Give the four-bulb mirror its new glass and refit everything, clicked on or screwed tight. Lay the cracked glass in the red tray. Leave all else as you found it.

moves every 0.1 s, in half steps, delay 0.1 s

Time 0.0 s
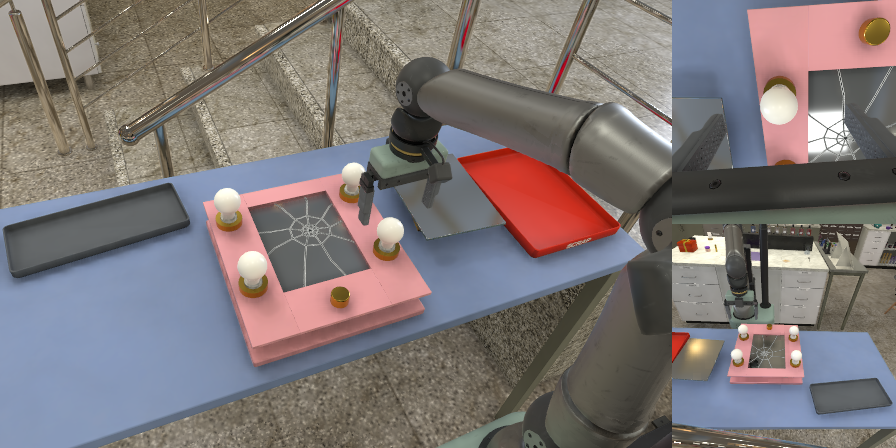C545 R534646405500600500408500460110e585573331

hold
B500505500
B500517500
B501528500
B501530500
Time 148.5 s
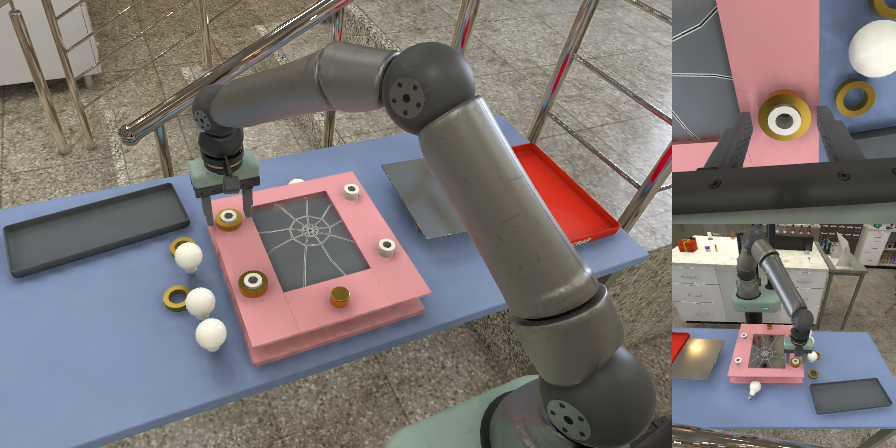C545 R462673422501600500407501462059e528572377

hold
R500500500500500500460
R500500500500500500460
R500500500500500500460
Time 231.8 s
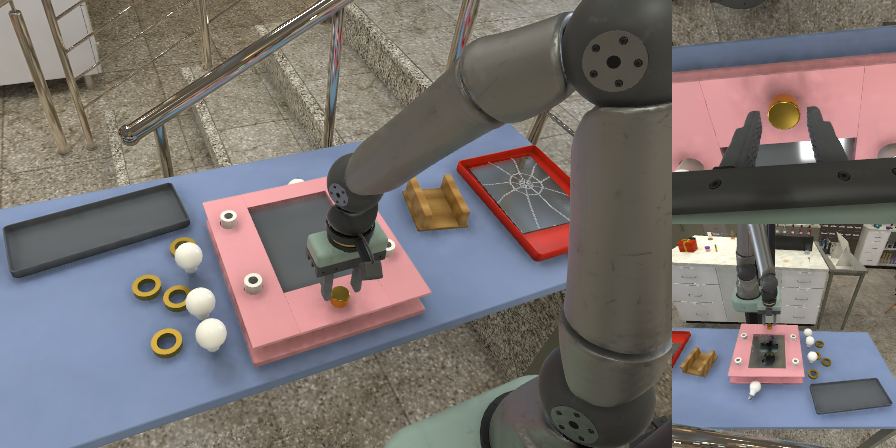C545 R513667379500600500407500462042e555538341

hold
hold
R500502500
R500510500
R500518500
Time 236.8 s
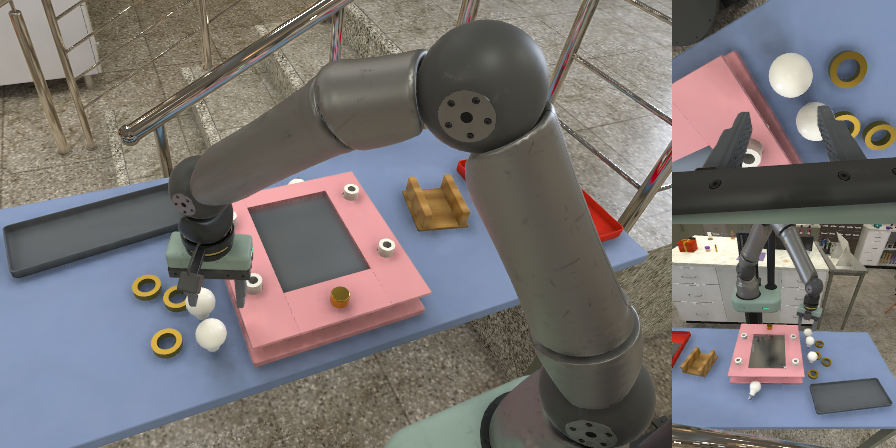C545 R462665369501600499400501502061e528551341

R418522484501516503500
R448552489499508502500
R477564497
R492558499
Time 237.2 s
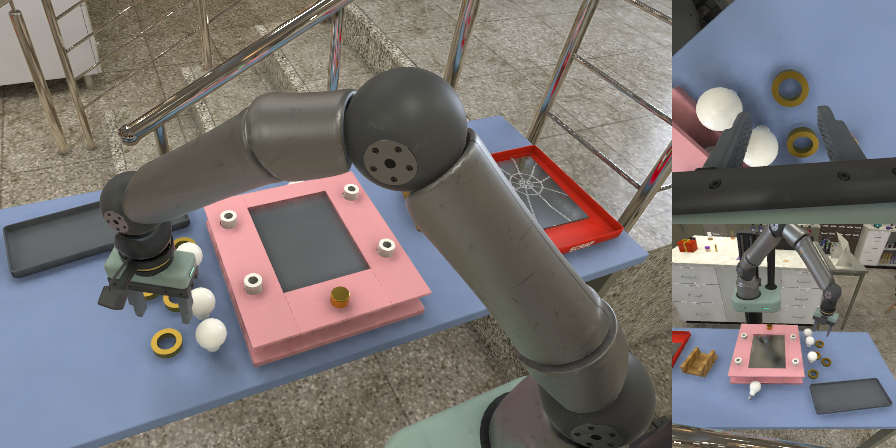C545 R444673366500600499401501514061e513563341

R498538499
R502518501
R502504501
hold
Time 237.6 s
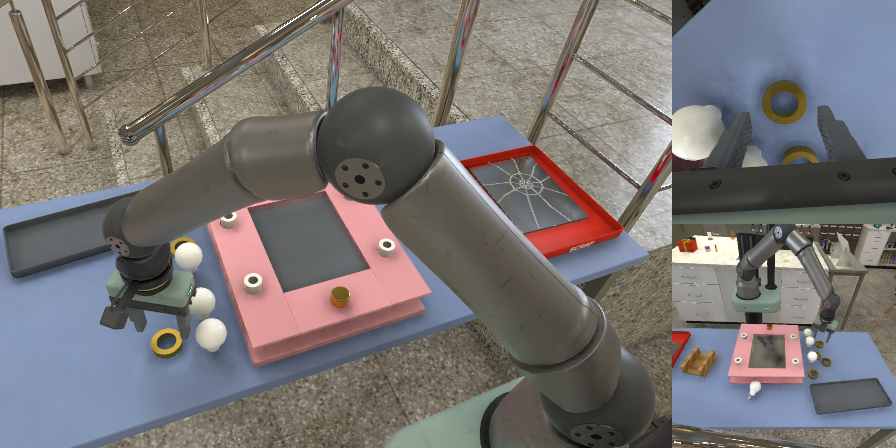C545 R444680366500600499401500514061e511566342

hold
R498520499
R498542499503500499500
R498548499
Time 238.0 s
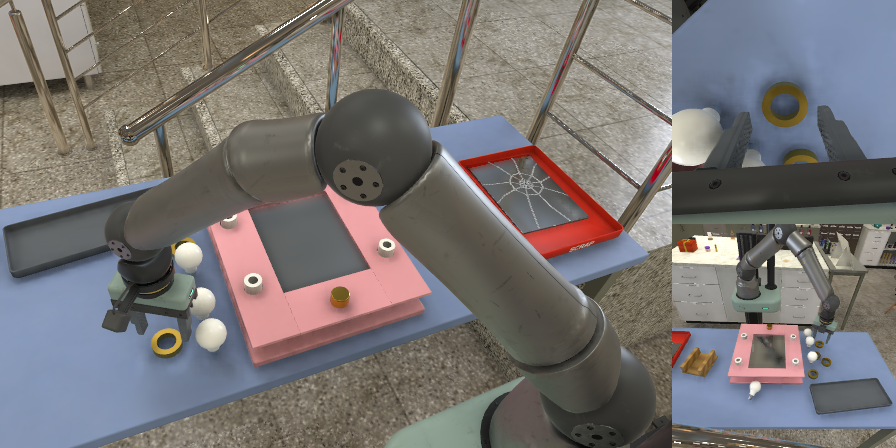C545 R444684366500600500401500514061e509568342

R500538500
R499524502
hold
hold
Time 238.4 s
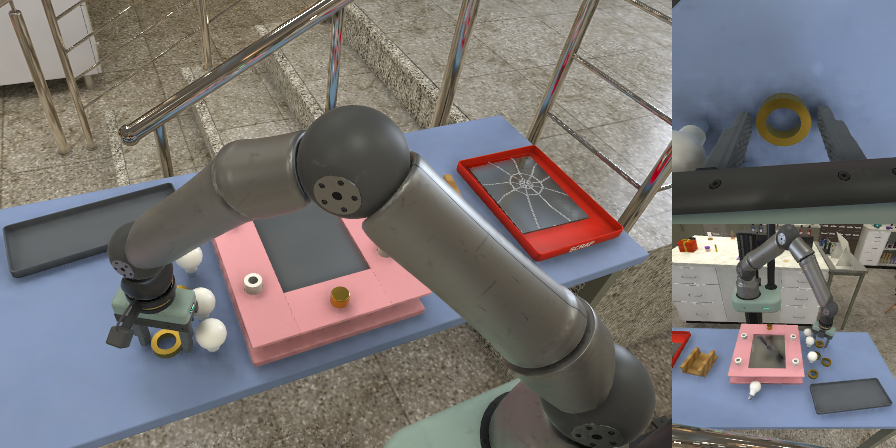C545 R443690366500600501401500514061e507571342

R502498501500500500460
R502500501500500500460
R500500500500500500460
R500500500500500500490
R500500500500500500490
R500500500500500500490
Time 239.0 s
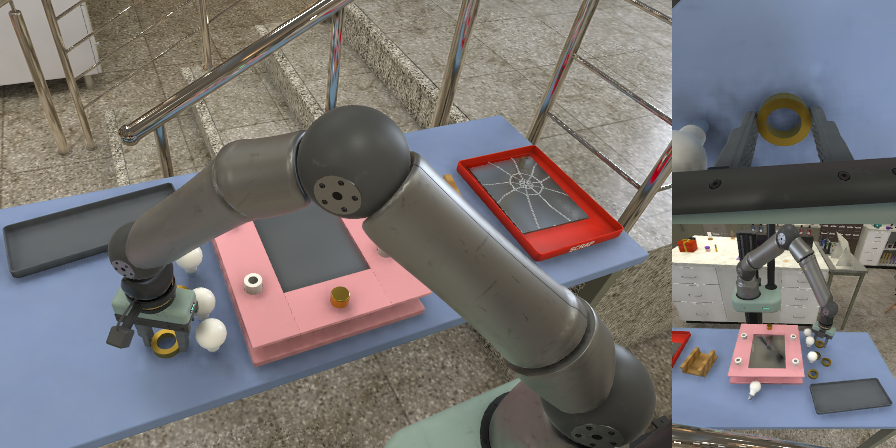C545 R443690366500600501401500514047e507571342

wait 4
R500470500
R500438500
R503416499500498500500
R507412503500496500500
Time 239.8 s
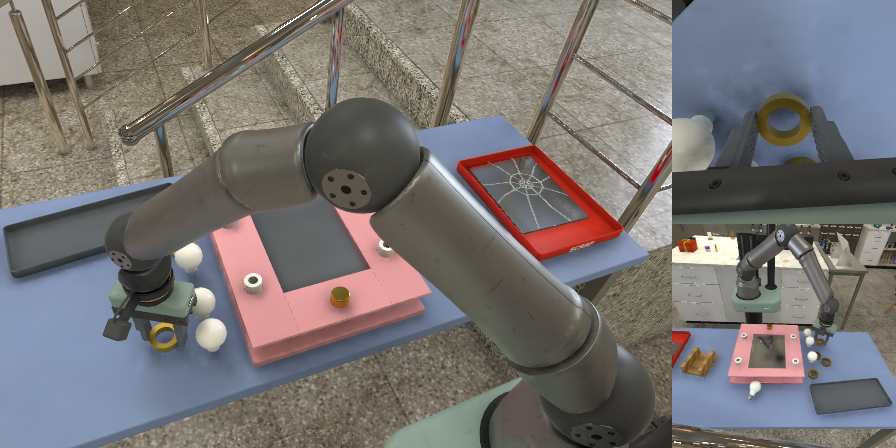C545 R444681366500600501401500514047e511565341

R533422519500484500500
R560440537498472499500
R581466550498466499500
R590488554500464500500
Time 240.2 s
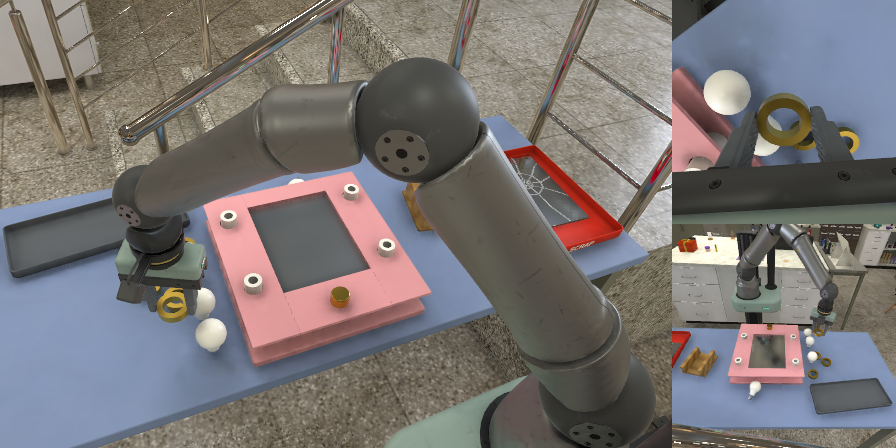C545 R451667370500600500400500502047e520557342

R593498553500462500500
R589500551501462498500
R571500541501468498500
R547500527500474500500
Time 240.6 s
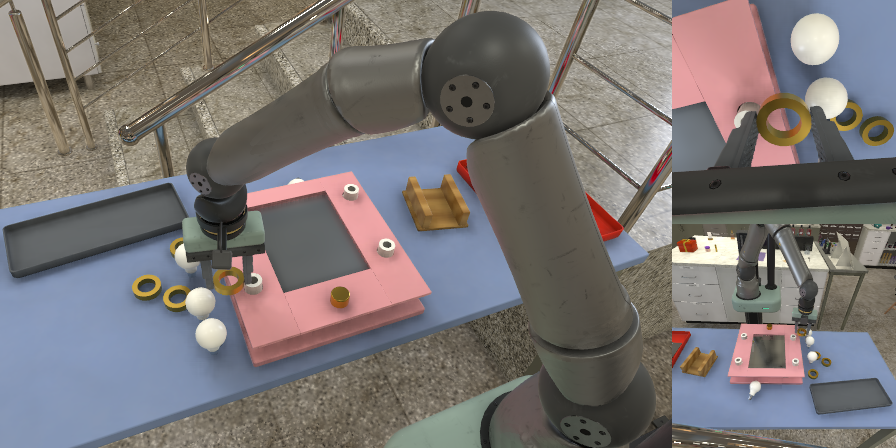C545 R470665382500600501403500474047e533550347

R524500515500484500500
hold
hold
hold
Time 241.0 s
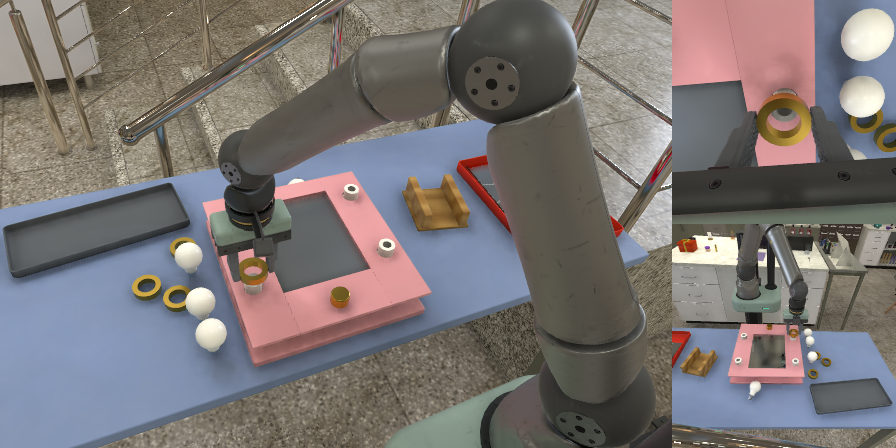C545 R477665385500600500408500462047e537548349

R500514500
R500526500
R500528500
R500524500
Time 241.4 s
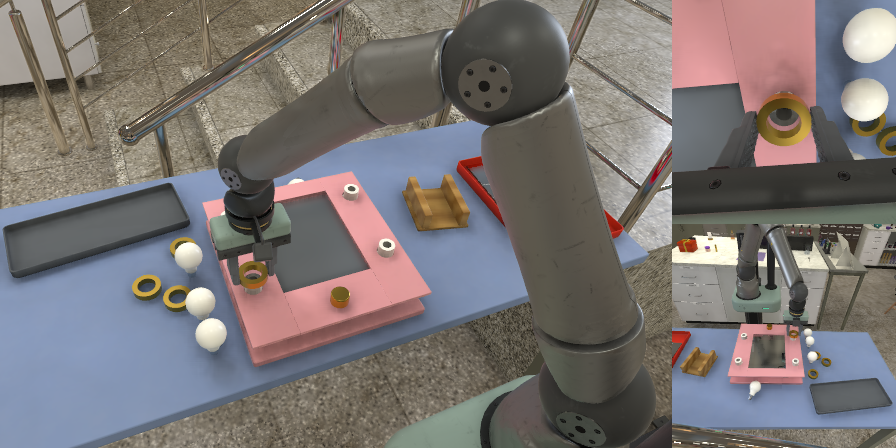C545 R477669385500600500408500462047e535550351

R500522500
R500520500
R497510501
hold
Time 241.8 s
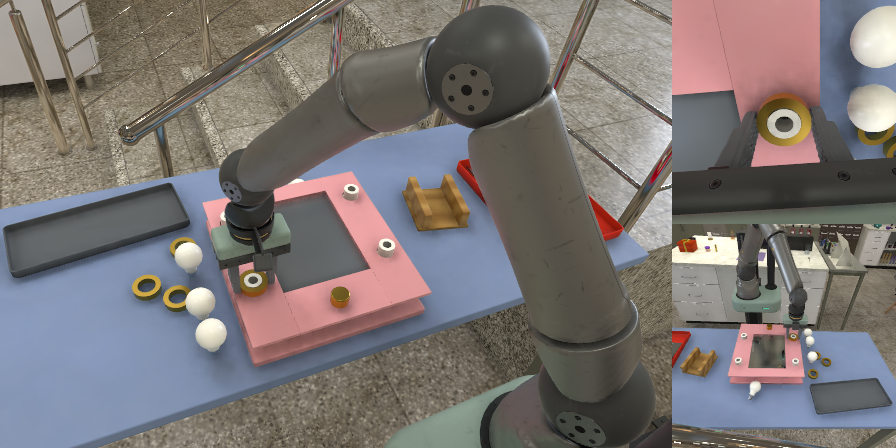C545 R477673385500600500408500462047e533551352

R500502500
R500502500
R500502500500500500511
hold
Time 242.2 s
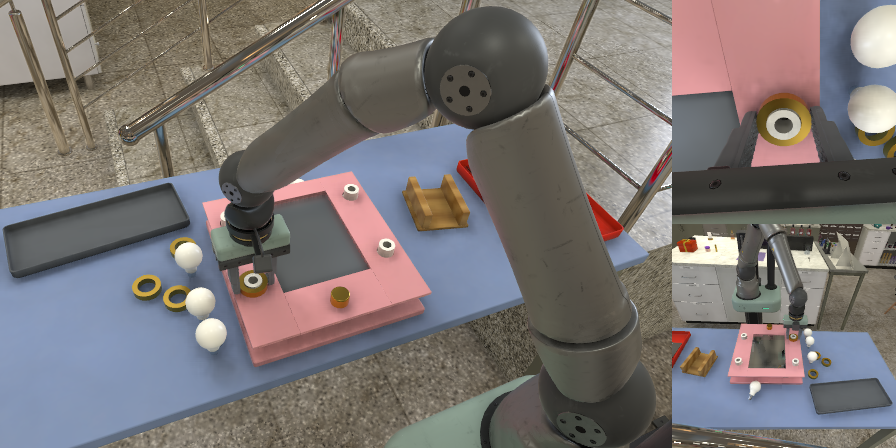C545 R477673385500600501408500462058e533551352

R500500500
R500486500
R500476500
R500480500
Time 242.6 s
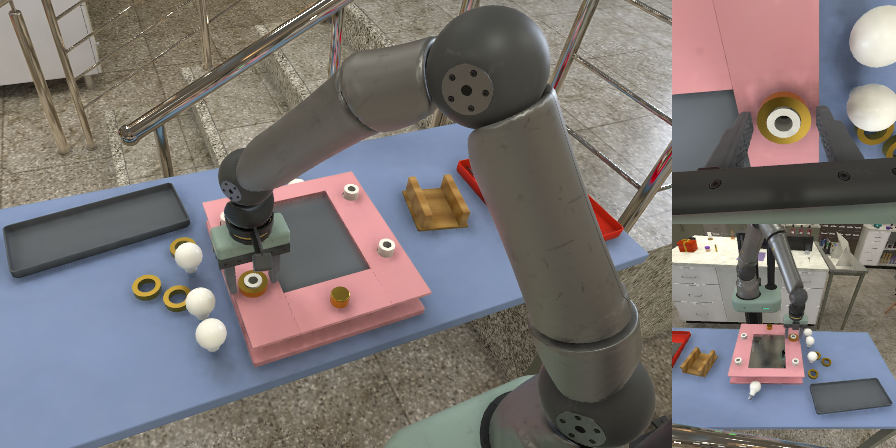C545 R477671385500600501408500462058e533551351

R500490500
hold
hold
R500500500500500500476
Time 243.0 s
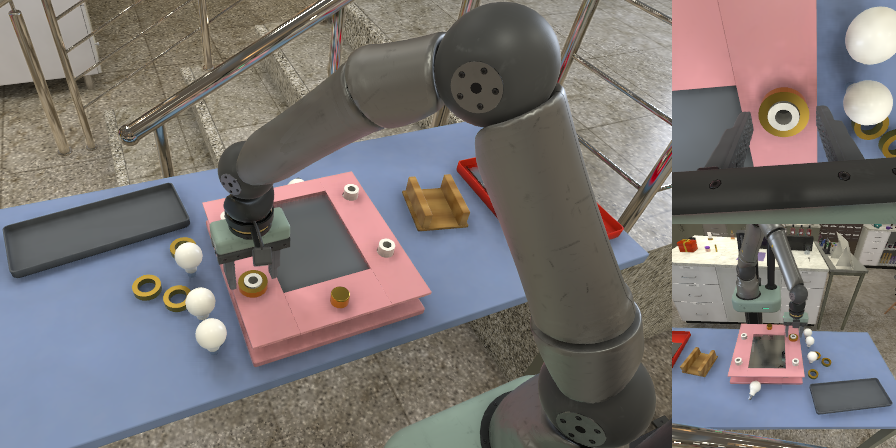C545 R477669385500600501408500462058e535550350

hold
hold
hold
R500502500
R500510500
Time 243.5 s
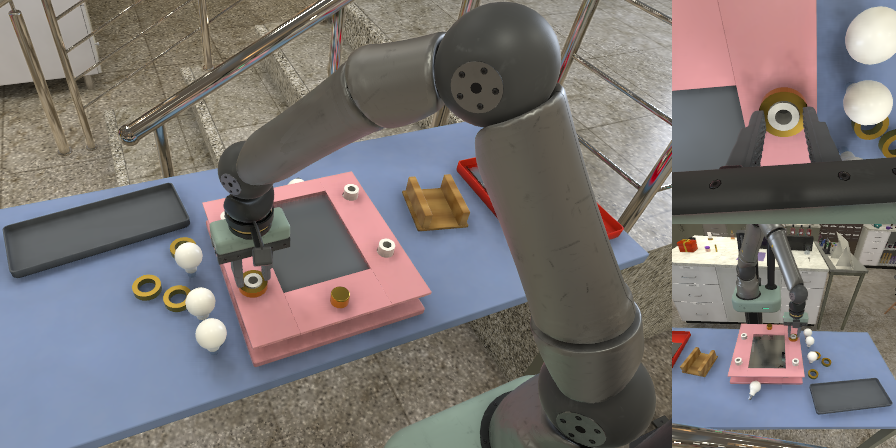C545 R477669385500600501408500462034e535550351

R500520500
R500526500
R500534500
R500536500
